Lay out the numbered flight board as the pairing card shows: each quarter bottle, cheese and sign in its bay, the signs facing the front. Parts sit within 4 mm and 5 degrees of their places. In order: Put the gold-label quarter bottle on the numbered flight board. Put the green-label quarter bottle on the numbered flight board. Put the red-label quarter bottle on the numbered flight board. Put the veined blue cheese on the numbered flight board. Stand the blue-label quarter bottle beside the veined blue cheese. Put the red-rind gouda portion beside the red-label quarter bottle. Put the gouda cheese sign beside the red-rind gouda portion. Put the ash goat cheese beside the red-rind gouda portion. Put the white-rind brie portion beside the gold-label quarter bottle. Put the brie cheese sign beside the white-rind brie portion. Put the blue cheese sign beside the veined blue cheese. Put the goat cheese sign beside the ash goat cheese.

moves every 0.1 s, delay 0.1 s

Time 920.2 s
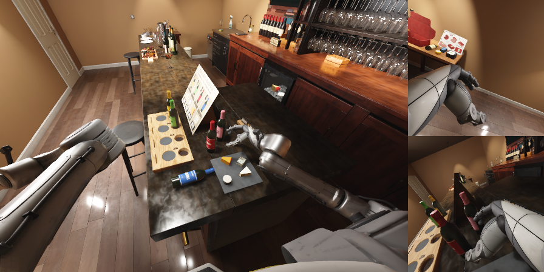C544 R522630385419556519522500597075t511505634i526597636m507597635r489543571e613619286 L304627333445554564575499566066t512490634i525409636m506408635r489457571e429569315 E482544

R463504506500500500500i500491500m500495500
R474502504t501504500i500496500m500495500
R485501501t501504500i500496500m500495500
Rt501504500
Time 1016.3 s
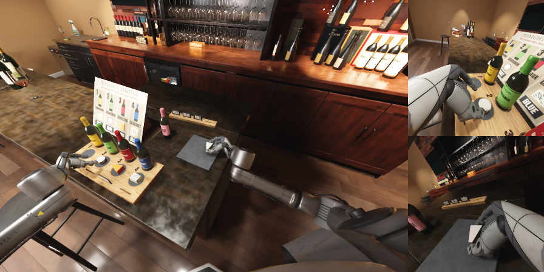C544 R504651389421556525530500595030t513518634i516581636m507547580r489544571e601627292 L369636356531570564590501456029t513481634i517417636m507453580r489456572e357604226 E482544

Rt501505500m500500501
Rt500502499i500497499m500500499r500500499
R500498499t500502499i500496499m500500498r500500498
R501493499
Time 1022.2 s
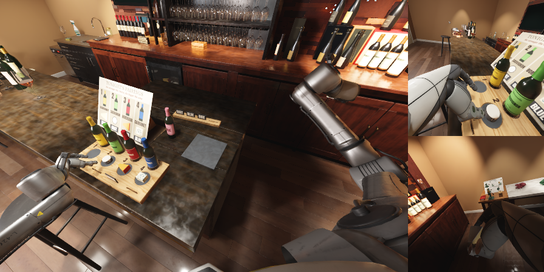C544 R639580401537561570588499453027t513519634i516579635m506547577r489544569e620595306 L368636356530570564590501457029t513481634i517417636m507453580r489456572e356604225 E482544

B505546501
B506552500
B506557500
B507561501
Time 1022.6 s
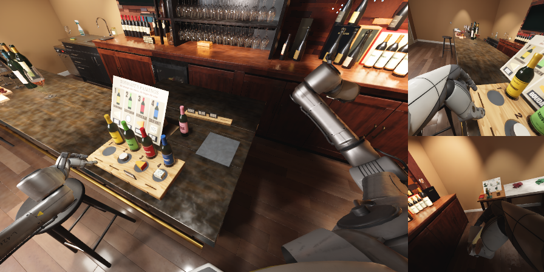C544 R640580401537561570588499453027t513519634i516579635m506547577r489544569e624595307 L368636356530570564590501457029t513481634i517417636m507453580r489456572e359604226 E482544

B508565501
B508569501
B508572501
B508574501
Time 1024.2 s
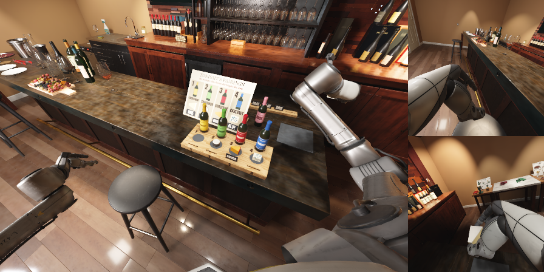C544 R640579401538560570588499453027t513519634i516579635m506547577r489544569e622595307 L369636356531570564590501456029t513481634i517417636m507453580r489456572e358604226 E482544

B505545500
B504539501
B504533501
B503526500
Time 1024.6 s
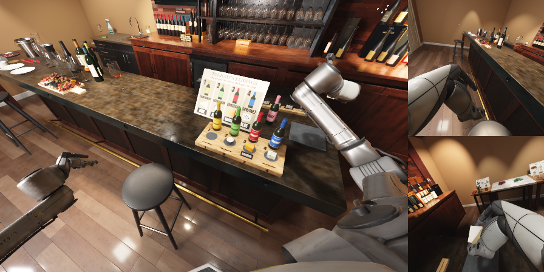C544 R640579401538560570588499453027t513519634i516579635m506547577r489544569e622595307 L369636356531570564590501456029t513481634i517417636m507453580r489456572e358604226 E482544

B503519500
B502512500
hold
B501505500
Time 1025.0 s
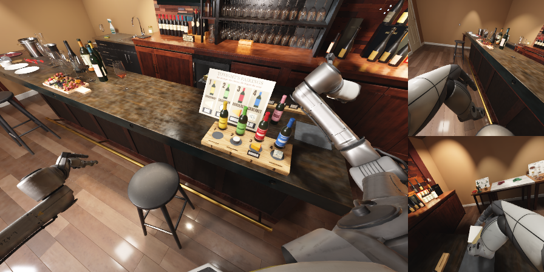C544 R640579401538560570588499453027t513519634i516579635m506547577r489544569e622595306 L369637356531570564590501456029t513481634i517417636m507453580r489456572e358604225 E482544

B504510500
B508519500
B512528500
B515536500
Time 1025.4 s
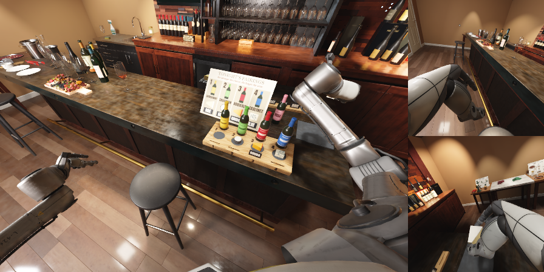C544 R639580401537561570588500453027t513519634i516579635m506547577r489544569e619595307 L367636356530570564590501457029t513481634i517417636m507453580r489456572e355604226 E482544

B518543500
B520549500
B523555500
B525559500
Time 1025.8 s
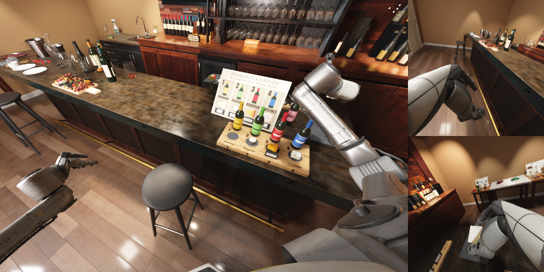C544 R640580401537561570588499453027t513519634i516579635m506547577r489544569e621595307 L368636356530570564590501457029t513481634i517417636m507453580r489456572e357604225 E482544

B526563500
B527566500
B528569500
B529569500
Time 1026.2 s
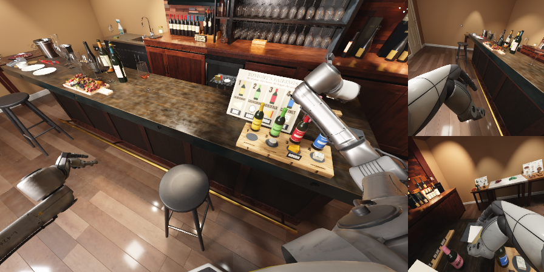C544 R640580401537561570588499453027t513519634i516579635m506547577r489544569e621595307 L368636356530570564590501457029t513481634i517417636m507453580r489456572e357604225 E482544

B529569500
B528567500
B527565501
B526562500
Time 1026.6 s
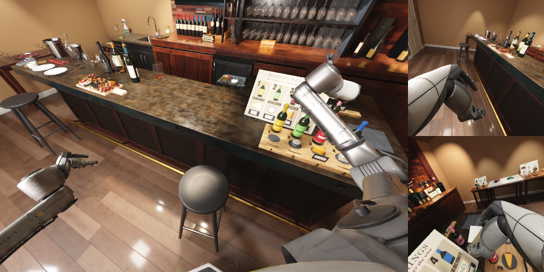C544 R640580401538561570588499453027t513519634i516579635m506547577r489544569e622595306 L369636356531570564590501456029t513481634i517417636m507453580r489456572e357604225 E482544

B524557500
B521552500
B519546501
B516539500
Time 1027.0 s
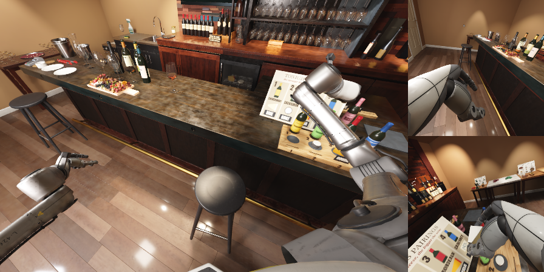C544 R640579401538560570588499453027t513519634i516579635m506547577r489544569e622595306 L369636356531570564590501456029t513481634i517417636m507453580r489456572e358604225 E482544

B513532500
B510524500
B507516500
B504508500
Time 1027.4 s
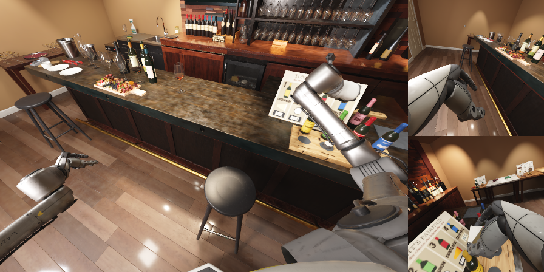C544 R640579401538560570588499453027t513519634i516579635m506547577r489544569e623595306 L369637356531570564590501456029t513481634i517417636m507453580r489456572e358604225 E482544

hold
hold
hold
hold
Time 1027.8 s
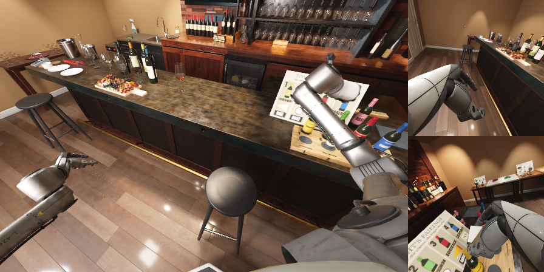C544 R640580401537561570588499453027t513519634i516579635m506547577r489544569e621595306 L369636356530570564590501456029t513481634i517417636m507453580r489456572e357604225 E482544

hold
R498521499
R499545498e495522487
R500559498e494526483
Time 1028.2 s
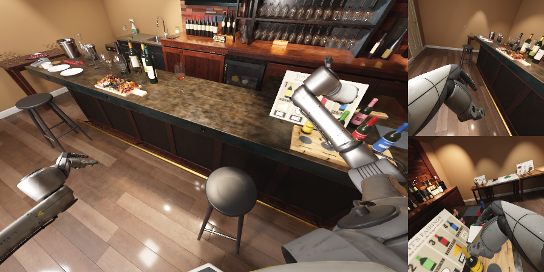C544 R640589401537561570588499453027t513519634i516579635m506547577r489544569e621599304 L369636356531570564590501456029t513481634i517417636m507453580r489456572e358604225 E482544

R500557498e493524485
R499558498
R498557498e481532489
R498557499
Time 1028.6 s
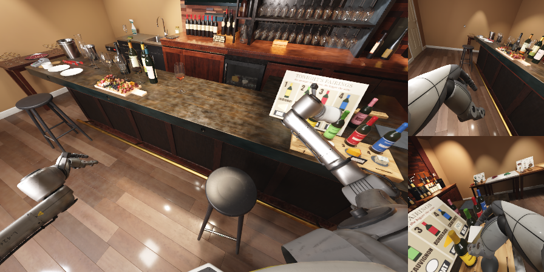C544 R640613401538561570588499453027t513519634i516579635m506547577r489544569e616610297 L369636356530570564590501456029t513481634i517417636m507453580r489456572e357604226 E482544

R498556499
R499556498
R499553498
R499534498500500501500
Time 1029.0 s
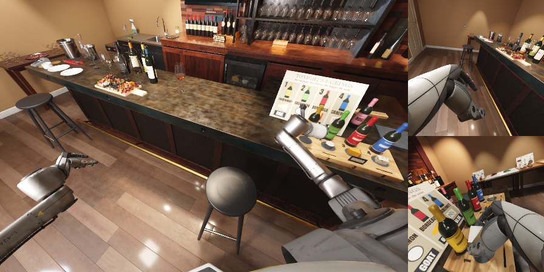C544 R639638401538561570588499453027t513519634i516579635m506547577r489544569e610620293 L369636356530570564590501456029t513481634i517417636m507453580r489456572e357604225 E482544

R499512498
R500499498
hold
hold
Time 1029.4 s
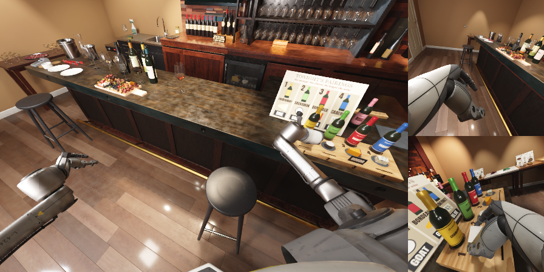C544 R639640401537561570588500453027t513519634i516579635m506547577r489544569e609621292 L369636356531570564590501456029t513481634i517417636m507453580r489456572e357604226 E482544

hold
hold
R501498500
hold
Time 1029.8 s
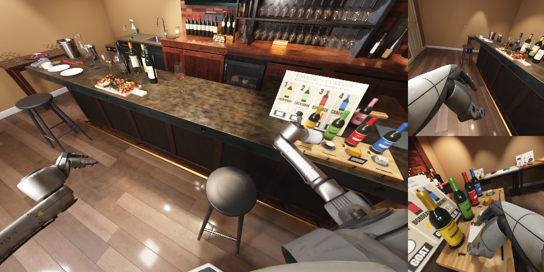C544 R639639401537561570588500453027t513519634i516579635m506547577r489544569e609621293 L369636356530570564590501456029t513481634i517417636m507453580r489456572e357604226 E482544

R500498499
hold
hold
R501506498499497500500
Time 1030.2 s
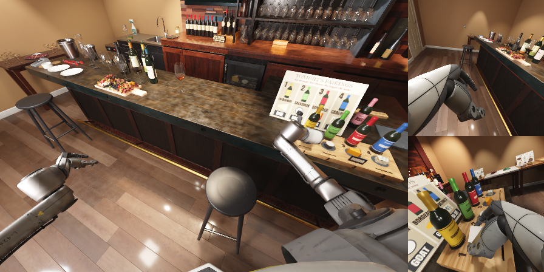C544 R639639401537561570588500453027t513519634i516579635m506547577r489544569e609621293 L369636356531570564590501456029t513481634i517417636m507453580r489456572e357604226 E482544

R502513498499495500500
R502515498499496500500
R500512498
R499508499500499500500
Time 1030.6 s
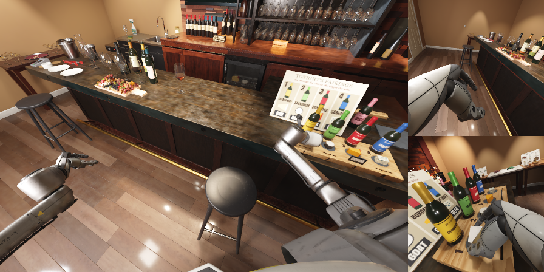C544 R640645401534562571591499458027t513519634i516579635m506547577r489544569e609622290 L369636356530570564590501456029t513481634i517417636m507453580r489456572e357604226 E482544

R499504499t500502500
Rt500501500i500500501m500500501
Rt499497500i500505500m500500502r500500502
Rt499496500i500508500r500500503
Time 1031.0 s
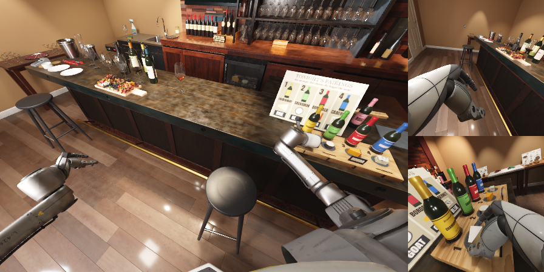C544 R640646401533562571591499458029t513519634i516581636m507547578r489544569e609622290 L369636356531570564590501456029t513481634i517417636m507453580r489456572e357604226 E482544

Rt499496500m500500502
hold
Rm500500501
hold
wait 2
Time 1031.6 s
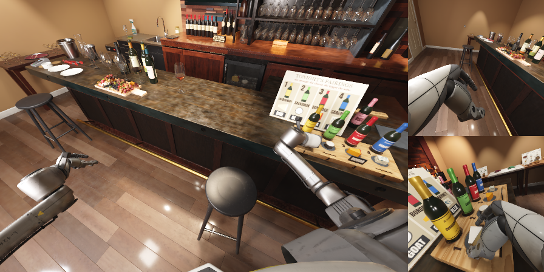C544 R640646401533562571591499458036t513515634i516587635m506547580r489544572e609622290 L369636356531570564590501456029t513481634i517417636m507453580r489456572e357604226 E482544

R499493495
R496487491
R492477483
R489468479500498500500t500501500i500498500
R489459489501489500500t501504500i500495500e519489487
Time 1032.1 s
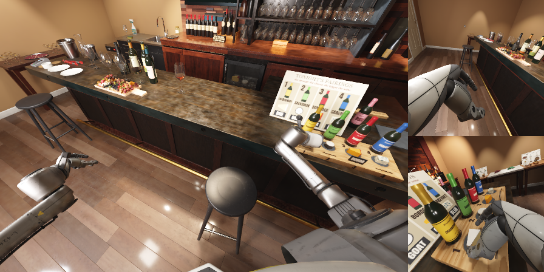C544 R637640397533562571591499458036t513515634i516587635m506547580r489544572e611622285 L369636356531570564590501456029t513481634i517417636m507453580r489456572e357604225 E482544

R490453504501480500500t501508500i500491500e528479488
R492450513501474500500t502510500i500490500e531473490
R492450515501472501500t501509500i500489500e531470490
R491450515502471501500t501508500i500489500e530467491
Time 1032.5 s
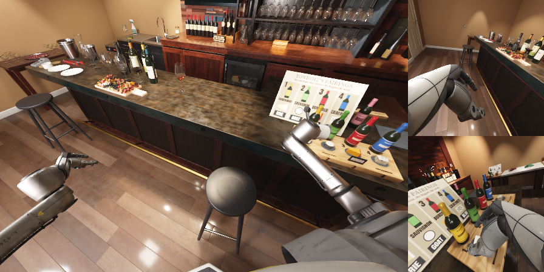C544 R633621399512561578599500485022t514523634i516577635m507547580r489544572e623613281 L369636356531570564590501456029t513481634i517417636m507453580r489456572e357604226 E482544

R490449515502471501500t501508501i500495500e529464493
R490448515502472501500t501504501i500498500e527461496
R491448516502472501500t500500499i500496500m500500499r500500499e526457499
R491448516502472501500t500501500i500498500m500500501r500499500e524453501
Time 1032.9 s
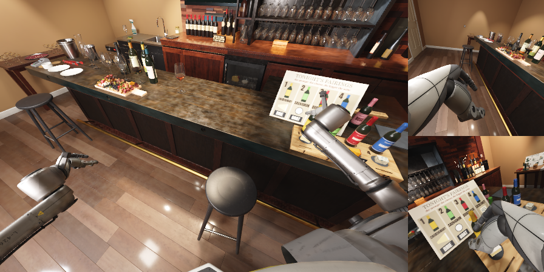C544 R627601406480560578597501524011t515531635i517570636m507547580r489544572e634597278 L369636356531570564590501456029t513481634i517417636m507453580r489456572e357604226 E482544

R491449516501471501500t500502500m500500501
R490448516501471501500t500503500i500499499m500500499r500500499
R491451516501474502500t500501500i500499500m500501500r500501500
R494466510501483501500t500501500
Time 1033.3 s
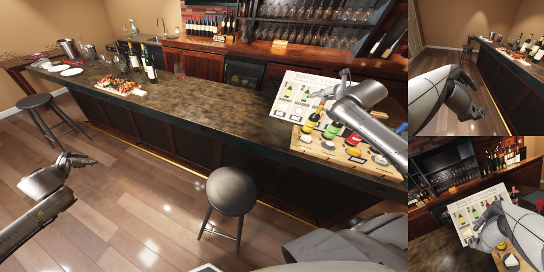C544 R622582413450558564580502560008t516533634i517567635m507547580r489543571e642575281 L369636356530570564590501456029t513481634i517417636m507453580r489456572e357604226 E482544

Ri500501500m500500501r500500501
hold
R500498498
hold
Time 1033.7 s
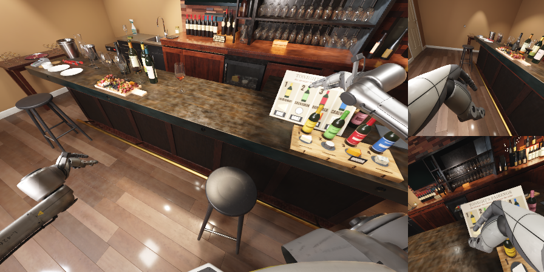C544 R621576414444558559574502568008t516533634i517568635m507547581r489544572e642571281 L369636356530570564590501456029t513481634i517417636m507453580r489456572e357604226 E482544

hold
R499498498
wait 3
B499498500
R499499498 B497494501
B495489503
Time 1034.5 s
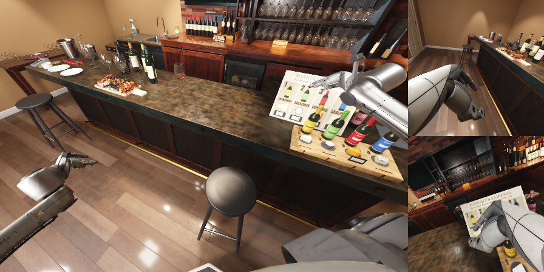C544 R621576414444558559574502568008t516533634i517568635m507547581r489544572e643571281 L369636356531570564590501456029t513481634i517417636m507453580r489456572e358604226 E482544

B493485504
B491481505
B489476506
B487472507
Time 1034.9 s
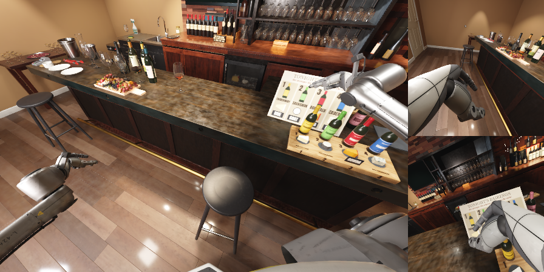C544 R621576414444558559574502568008t516533634i517568635m507547581r489544572e643572281 L369636356531570564590501456029t513481634i517417636m507453580r489456572e357604226 E482544

B486468508
B484464509
B482460510
B480457510
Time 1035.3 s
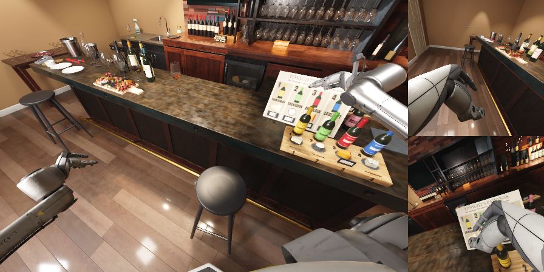C544 R621576414444558559574502568008t516533634i517568635m507547581r489544572e643572281 L369636356531570564590501456029t513481634i517417636m507453580r489456572e358604225 E482544

B478453511
B477449512
B476446513
B475443514
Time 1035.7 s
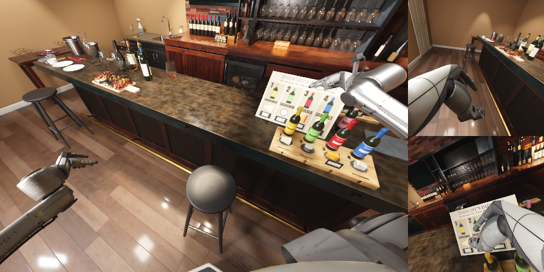C544 R621576414444558559574502568008t516533634i517568635m507547581r489544572e643572281 L369636356531570564590501456029t513481634i517417636m507453580r489456572e357604226 E482544

B473440515
B472438515
B471436516
B470434516
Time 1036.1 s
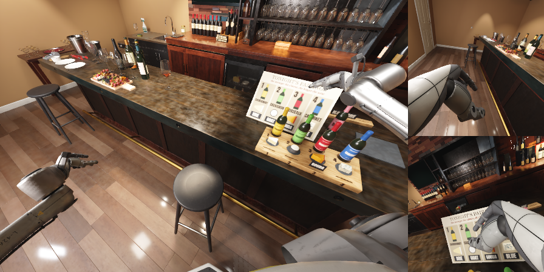C544 R621576414444558559574502568008t516533634i517568635m507547581r489544572e643572281 L369636356531570564590501456029t513481634i517417636m507453580r489456572e357604226 E482544

B469432517
B469430517
B468429517
B468428517
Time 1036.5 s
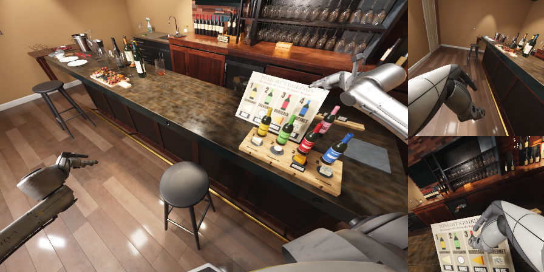C544 R621576414444558559574502568008t516533634i517568635m507547581r489544572e643572281 L369636356531570564590501456029t513481634i517417636m507453580r489456572e357604226 E482544

B467428518
B468427518
B467427518
B468427518
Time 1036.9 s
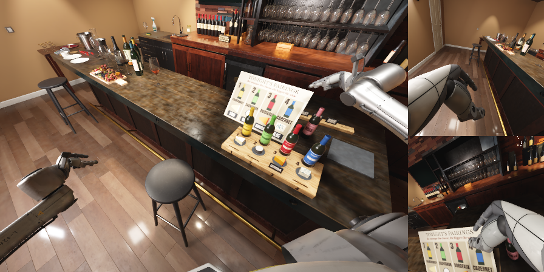C544 R621576414444558559574502568008t516533634i517568635m507547581r489544572e639572281 L369636356530570564590501456029t513481634i517417636m507453580r489456572e353604227 E482544

B468428518
B468428517
B468429517
B469431517
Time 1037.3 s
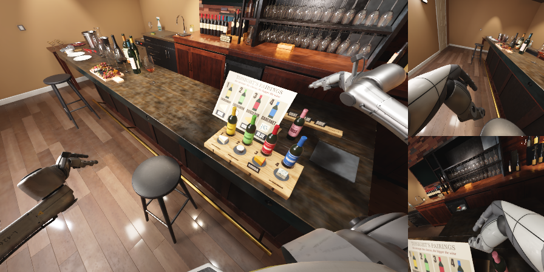C544 R621576414444558559574502568008t516533634i517568635m507547581r489544572e639571281 L368636356530570564590501456029t513481634i517417636m507453580r489456572e353604227 E482544

B469432517
B470434516
B471436515
B473439515
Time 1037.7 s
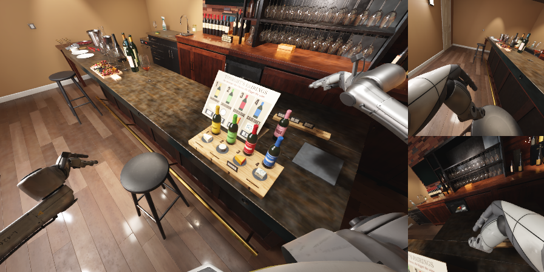C544 R620576414444558559574502568008t516533634i517568635m507547581r489544572e642572281 L368636356530570564590501456029t513481634i517417636m507453580r489456572e357604226 E482544

B473441515
B475444514
B476446513
B477450512
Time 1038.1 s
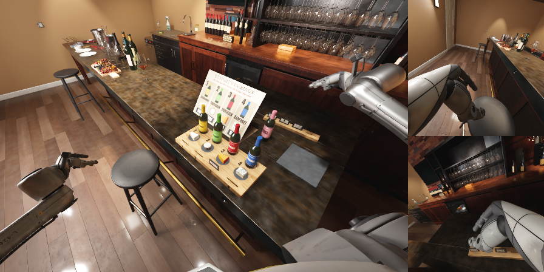C544 R620576414444558559574502568008t516533634i517568635m507547581r489544572e642572281 L368636356530570564590501456029t513481634i517417636m507453580r489456572e357604226 E482544

B478453511
B480457510
B483461510
B484465509
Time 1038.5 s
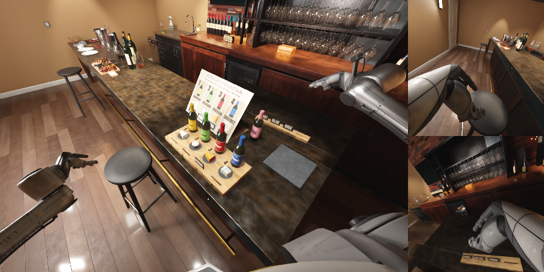C544 R620576414444558559574502568008t516533634i517568635m507547581r489544572e642572281 L368636356530570564590501457029t513481634i517417636m507453580r489456572e356604226 E482544

B486468508
B487472507
B489477506
B491482504
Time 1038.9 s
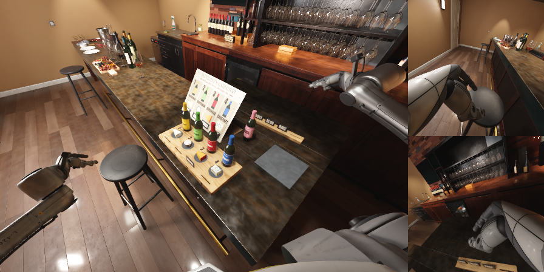C544 R620576414444558559574502568008t516533634i517568635m507547581r489544572e641571281 L368636356530570564590501457029t513481634i517417636m507453580r489456572e355604226 E482544

B494486503
B496490502
hold
hold
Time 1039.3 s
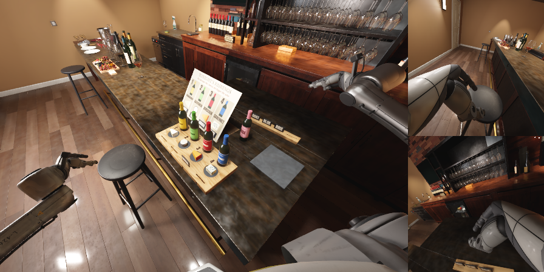C544 R620576414444558559574502568008t516533634i517568635m507547581r489544572e642571281 L368636356530570564590501457029t513481634i517417636m507453580r489456572e356604226 E482544

hold
hold
hold
hold
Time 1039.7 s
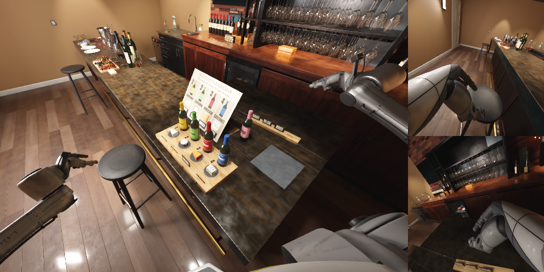C544 R621576414444558559574502568008t516533634i517568635m507547581r489544572e643572281 L369636356531570564590501456029t513481634i517417636m507453580r489456572e357604226 E482544

hold
hold
hold
hold
R500521496
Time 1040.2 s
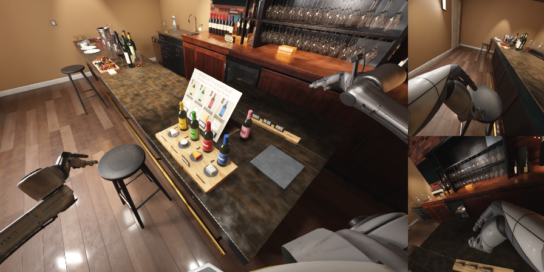C544 R621576414444558559574502568008t516533634i517568635m507547581r489544572e642572281 L369636356530570564590501456029t513481634i517417636m507453580r489456572e357604226 E482544

R502545495
R504559494
R504558495501501500500e490537492
R503558494e488537492
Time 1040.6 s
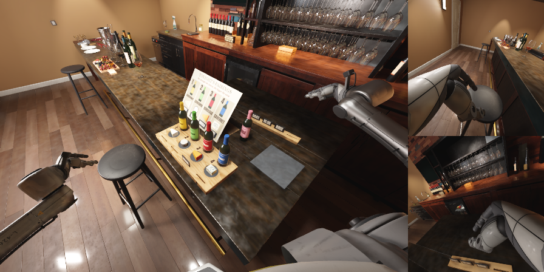C544 R622597413444558560574502567008t516533634i517568635m507547581r489544572e640585278 L369636356530570564590501456029t513481634i517417636m507453580r489456572e357604226 E482544

R502557494
R502556494
R503556494500501500500
R503557494
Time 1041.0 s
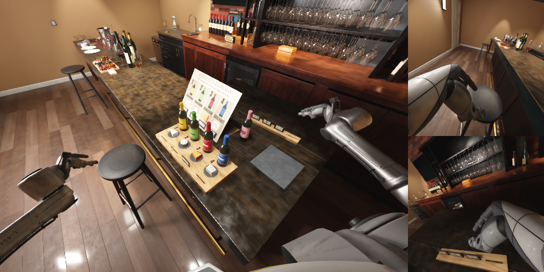C544 R623621411445558560574501567008t516533634i517568635m507547581r489544572e634600275 L369636356530570564590501456029t513481634i517417636m507453580r489456572e357604226 E482544

R503553494
R502534496
hold
hold
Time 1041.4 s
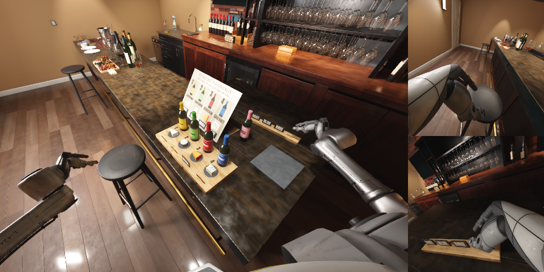C544 R624636410445557560575502567008t516533634i517568635m507547581r489544572e629608273 L369636356530570564590501456029t513481634i517417636m507453580r489456572e357604226 E482544

hold
R499498498
R498500500
R491508508
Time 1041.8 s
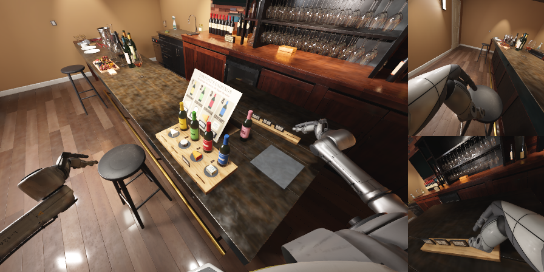C544 R624636410445558560575502566008t516533634i517568635m507547581r489544572e629608273 L369636356530570564590501456029t513481634i517417636m507453580r489456572e357604226 E482544

R483516517500501501500t500502500
R479519520t500501500i500499500e479519522
R481517517t500505499i500497499m500500499r500500499e481515520
R486512512t500501500i499500500e485511515
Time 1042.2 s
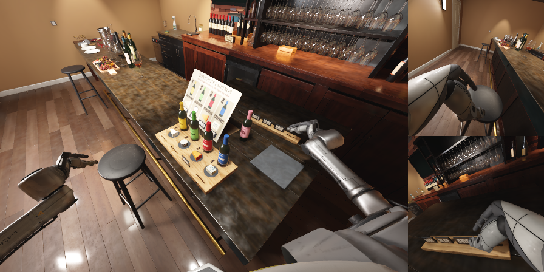C544 R618642417445557561575503566006t516534634i517567635m507547581r489544572e622614281 L369636356530570564590501456029t513481634i517417636m507453580r489456572e357604226 E482544

R490508507t500501500i500498501e487508511
R495504503t500502499i500499500e492505507
Rt500501500i500501500r500500501e496502504
Ri500499500
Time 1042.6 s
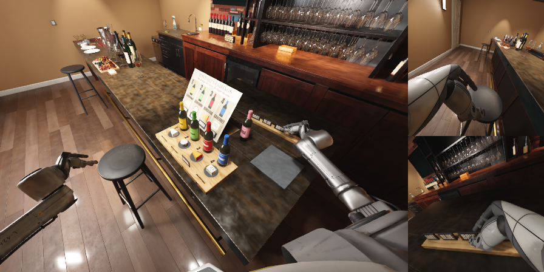C544 R615645420445557561575502566003t516537634i517565635m507547580r489544571e619616283 L369636356530570564590501456029t513481634i517417636m507453580r489456572e357604226 E482544

Rt500503499i501495499m500500499r500500499
Rt500500501i500500501m500500501r500500499
Rt500503500i500498500m500500501r500499500
Rt500502501i500497501r500500501
